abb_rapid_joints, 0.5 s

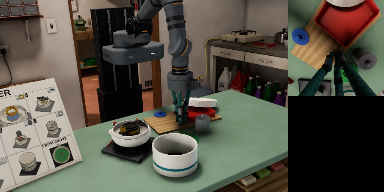R joints -1 2 49 116 -4 17 6, 550 -3 31, 0 0 -100, 21 98 0, 16. Torso joints 863. Camera 1381 -589 499, -84 43 -33, 47 88 -6
MoveAbsJ [-1.2,2.4,49.0,116.2,-3.6,17.1,6.2], vmax, fine, tool0;
g_MoveTo 15.8;
Set_torso [863.3];

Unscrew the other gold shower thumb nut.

MoveAbsJ [-1.2,2.4,49.1,116.2,-3.5,16.9,6.2], vmax, fine, tool0;
g_MoveTo 30.8;
